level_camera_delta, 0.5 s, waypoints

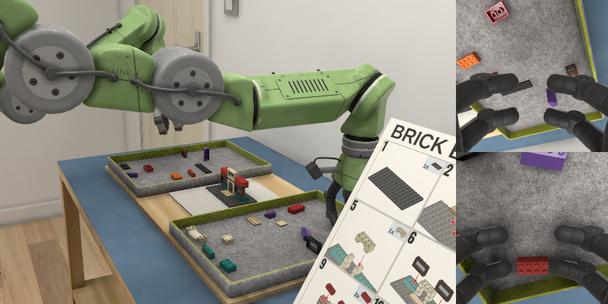R 221 406 799, 0 100 0, -20 0 98, 39, tips 18 -28 131, 18 28 131, -18 28 131, -18 -28 131. L -126 324 1162, 24 97 0, -3 0 100, 24, tips 19 20 131, 18 -20 130, -18 -20 130, -18 20 130. Base. Camera 425, 0 31 95, 100 -1 0

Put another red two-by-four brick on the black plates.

R500500500500500500485t500507500i500491500m500491500r500509500 L501500500500500500499t500499500i500500500m500501500r500500500 B500500500
